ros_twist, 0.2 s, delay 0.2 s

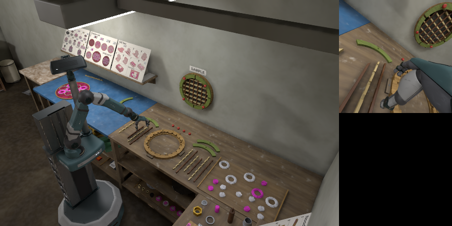R 206 525 100, 0 0 -100, 29 96 0, 81, tips 15 -1 124, 24 95 125, 7 94 125. Base. Camera 1385 -550 1393, -51 62 -59, 78 63 -1

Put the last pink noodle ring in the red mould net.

twist: {linear: {x: -0.003, y: 0.001, z: -0.003}, angular: {x: 0.00, y: 0.00, z: 0.00}}
gripper: {position: 0.080}
thumb: {thumb_x: 0.000, thumb_y: 0.000, thumb_z: 0.000}
index: {index_x: 0.000, index_y: 0.000, index_z: 0.000}
middle: {middle_x: 0.000, middle_y: 0.000, middle_z: 0.000}
cmd_vel: {linear: {x: 0.298, y: -0.001}, angular: {z: -0.02}}
